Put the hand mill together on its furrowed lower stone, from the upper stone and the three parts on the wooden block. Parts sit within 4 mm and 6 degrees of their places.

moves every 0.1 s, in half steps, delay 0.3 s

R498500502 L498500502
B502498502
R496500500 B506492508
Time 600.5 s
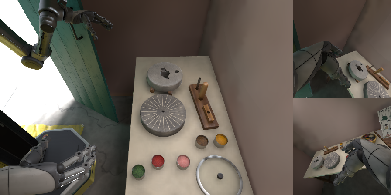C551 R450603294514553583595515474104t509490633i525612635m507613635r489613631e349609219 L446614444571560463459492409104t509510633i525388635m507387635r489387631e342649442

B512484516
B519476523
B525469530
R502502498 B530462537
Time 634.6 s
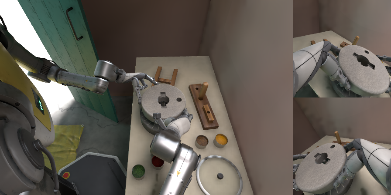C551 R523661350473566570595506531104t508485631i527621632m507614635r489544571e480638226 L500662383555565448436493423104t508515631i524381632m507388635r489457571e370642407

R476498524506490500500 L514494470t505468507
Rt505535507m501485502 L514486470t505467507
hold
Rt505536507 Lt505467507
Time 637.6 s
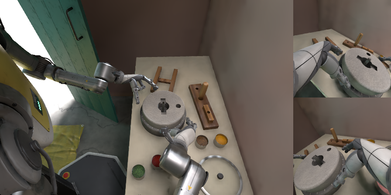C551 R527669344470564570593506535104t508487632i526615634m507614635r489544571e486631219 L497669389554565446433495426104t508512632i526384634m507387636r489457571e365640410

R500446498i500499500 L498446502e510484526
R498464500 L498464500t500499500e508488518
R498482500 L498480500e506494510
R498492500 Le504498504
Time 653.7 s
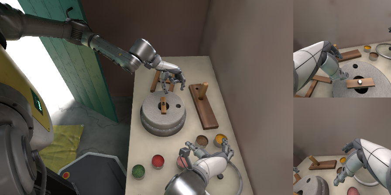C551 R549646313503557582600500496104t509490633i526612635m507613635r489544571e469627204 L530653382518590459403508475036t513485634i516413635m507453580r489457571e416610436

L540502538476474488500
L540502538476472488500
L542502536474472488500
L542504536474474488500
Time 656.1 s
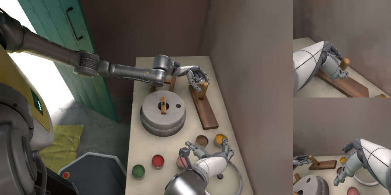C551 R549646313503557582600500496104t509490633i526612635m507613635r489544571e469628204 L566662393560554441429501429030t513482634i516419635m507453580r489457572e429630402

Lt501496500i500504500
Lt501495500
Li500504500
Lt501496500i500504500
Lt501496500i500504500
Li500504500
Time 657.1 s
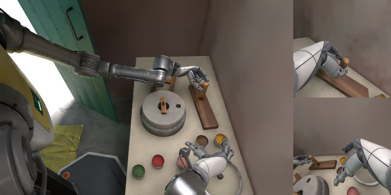C551 R549646313503557582600500496104t509490633i526612635m507613635r489544571e469627204 L566662393560554441429501429017t515473634i517426635m507453580r489457572e430630401

Lt500496499i500505499m500500499r500500499
Lt501490497i501510497m500500497r500500497
Lt501486496i502514496m500500496
Lt501487496r500500497
Lt501486496i502514496m500500497r500500497
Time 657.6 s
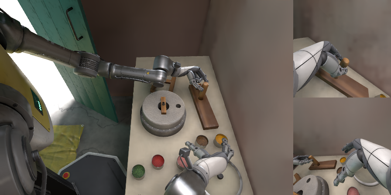C551 R549646313503557582600500496104t509490633i526612635m507613635r489544571e469627204 L566662393560554441429501429013t515470634i516429636m507453580r489457571e430630401

Lt501486497m500500497r500500497
Lt501487497m500500497r500500497
Lt501487497m500500497r500500497
L498494500t501486496m500500497r500499497
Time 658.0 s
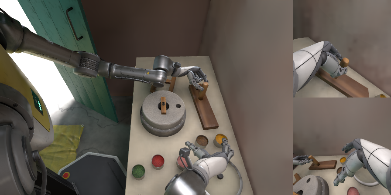C551 R549646313503557582600500496104t509490633i526612635m507613635r489544571e469628204 L566662393560554441429501429012t515469634i517430635m507453576r489457568e430630401

L498480500t501486496m500500497r500499497
L498462500t500486496m500500497
L494442498t500487496m500500497r500499498
L488428494t500487496m500499498e492492524
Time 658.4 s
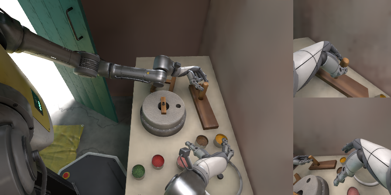C551 R549646313503557582600500496104t509490633i526612635m507613635r489544571e469627204 L566662393560554441429501429012t515469634i517430635m507453572r489456564e430630401

L470430480500496500500t500487496m500499498r500499499e478506512
L450438467500492500500t500486497m500499499r500498499e464524494
L434444455500492498500t500486497e454534482
L425450447500490498500t500486497e450530493
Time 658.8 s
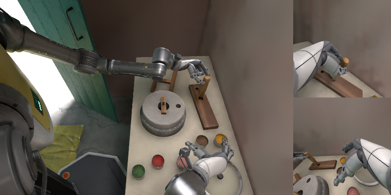C551 R549646313503557582600500496104t509490633i526612635m507613635r489544571e469628204 L565649393560554442430501429012t515469634i517430635m507452569r489455561e429629405

L419464441500490500500t500486496e448532485
L417478441498490500500t500486496e448532481
L421492443498490498500t500486496e448526485
L429500449500490498500t500487496e452526478
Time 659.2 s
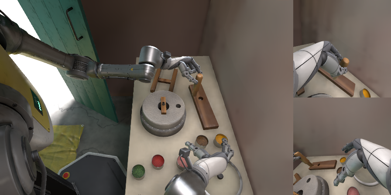C551 R549646313503557582600500496104t509490633i526612635m507613635r489544571e469627204 L553639385564554446435501424012t515469634i516430635m507452568r489453560e419635403

L446504461500494500500t500487496
L464504472500496500500t500487496
L480504486t500486496
Lt500486496
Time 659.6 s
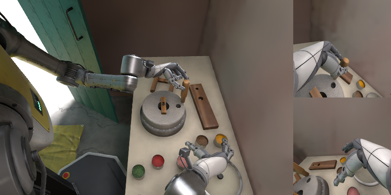C551 R549646313503557582600500496104t509490633i526612635m507613635r489544571e469627204 L535636372569554452442502418012t515469634i516430635m507452568r489453560e408642398

Lt500486496
Lt499487496
Lt499487496
Lt499487496
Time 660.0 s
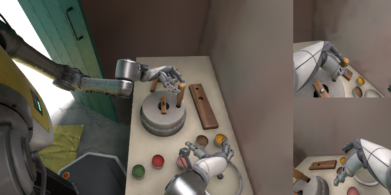C551 R549646313503557582600500496104t509490633i526612635m507613635r489544571e469628204 L532637370570554453443502418012t515469634i516430635m507452568r489453560e404644395

L498500498t499486497
L496506496t499486497
L496508496498500502500t499486497
L496508498t499486496
L498508500500500500500t499486496
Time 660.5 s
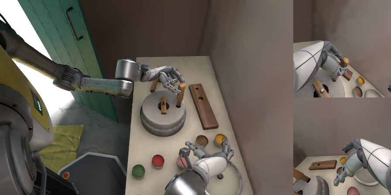C551 R549646313503557582600500496104t509490633i526612635m507613635r489544571e469628204 L532637370570554453443502418012t515469634i517430635m507452568r489453560e404644395

L498510502t499486496
L498514500t499486496e496500504
L496518500t499486496e496496510
L496520500t499486496e496496514
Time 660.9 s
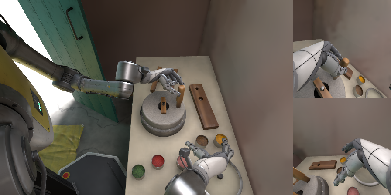C551 R549646313503557582600500496104t509490633i526612635m507613635r489544571e469628204 L532640369569554452443501418012t515469634i516430635m507452568r489453560e403645394

L496520500t499487496e496496514
L498516500t499487496e498496510
L498512502t499486496e498498504
L498508500t499486496e498500500
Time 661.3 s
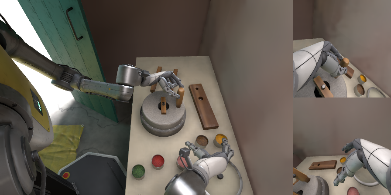C551 R549646313503557582600500496104t509490633i526612635m507613635r489544571e469627204 L532644369569554453443501418012t515469634i516430635m507452568r489453560e402645395

L496506500t499486496
Lt498486496
Lt498486496
Lt498487496
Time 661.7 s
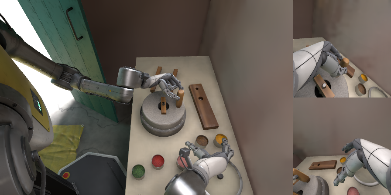C551 R549646313503557582600500496104t509490633i526612635m507613635r489544571e469627204 L532647369569554453443501418012t515469634i516430635m507452568r489453560e401644396

Lt498487496
Lt498487496
Lt499493498i501507498
Lt500500501i500500501
Lt500501500i500499500
Li500499500
Lt500501499
Lt500501500i500499500
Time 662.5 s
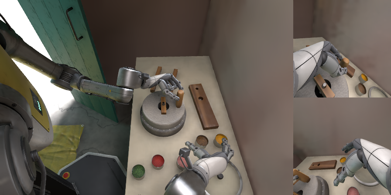C551 R549646313503557582600500496104t509490633i526612635m507613635r489544571e469627204 L532647369569554453443501418014t515470634i517429635m507452568r489453560e401644396

Lt499505500i500495500m500500501
Lt499508500i500491500m500501506r500502505
Lt499509500i500491500
Li500494500m500500506r500501506
Lm500500506r500501506
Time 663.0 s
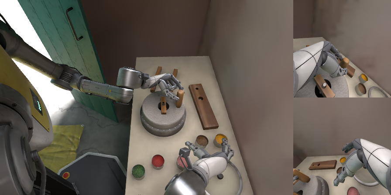C551 R549646313503557582600500496104t509490633i526612635m507613635r489544571e469627204 L532647369569554453443501418017t515472634i516427636m507452568r489453560e401644396

Lm500500506r500501505
L492494504t500502500i500498500r500501504
L480486512t500503500i500496500
L466474522
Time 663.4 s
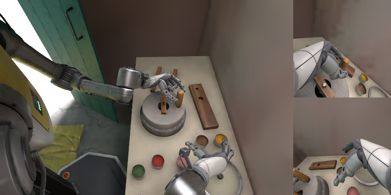C551 R549646313503557582600500496104t509490633i526612635m507613635r489544571e469627204 L532647369569554453443501418030t513481634i516418636m507452576r489455567e401644396

L456464528i500498500
L448454535t500503500i500498500e466488544
L444444537t499506500i500495500e467482552
L446440535t499509500i500492500e469480550
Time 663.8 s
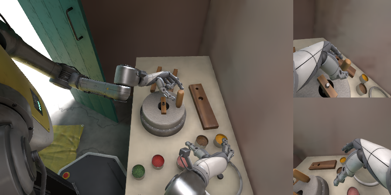C551 R549646313503557582600500496104t509490633i526612635m507613635r489544571e469627204 L528644372569554453443501418034t513483634i516414636m507453580r489456571e398644399

L450442533t499509500i500491500e472480544
L460452526e478482536
L470466518e486486526
L482478510
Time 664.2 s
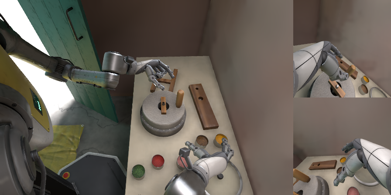C551 R549646313503557582600500496104t509490633i526612635m507613635r489544571e469627204 L518634379569554453443501418042t512489634i516409636m507453580r489456571e391641408

hold
hold
hold
L496498500
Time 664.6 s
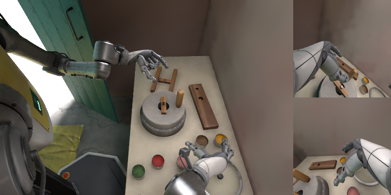C551 R549646313503557582600500496104t509490633i526612635m507613635r489544571e469627204 L512627383569554453443501418050t511495634i516403636m507453580r489456571e387638414

hold
hold
hold
hold
hold
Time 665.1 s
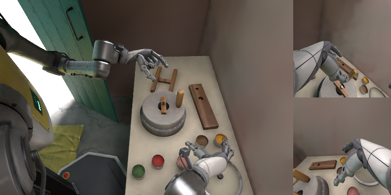C551 R549646313503557582600500496104t509490633i526612635m507613635r489544571e469627204 L511626383569554453443501418051t511495634i516403636m507453580r489456571e387638414

hold
hold
hold
hold
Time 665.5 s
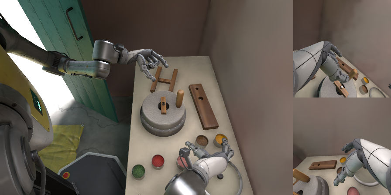C551 R549646313503557582600500496104t509490633i526612635m507613635r489544571e469627204 L511626383569554453443501418051t511495634i516403636m507453580r489456571e387638414

hold
hold
hold
hold
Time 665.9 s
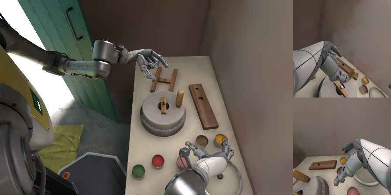C551 R549646313503557582600500496104t509490633i526612635m507613635r489544571e469627204 L511626383569554453443501418051t511495634i516403636m507453580r489456571e387638414

done
